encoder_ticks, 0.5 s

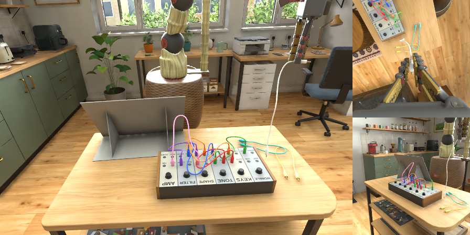R joints -40 22 12 73 0 73 -32, 536 417 419, -1 -1 -100, -95 32 0, 10. Torso joints 246. Base. Camera 1210 -8 576, -88 1 -48, 3 100 -4
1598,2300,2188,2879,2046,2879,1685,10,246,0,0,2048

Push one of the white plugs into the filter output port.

1598,2300,2188,2879,2046,2879,1685,7,246,0,0,2048
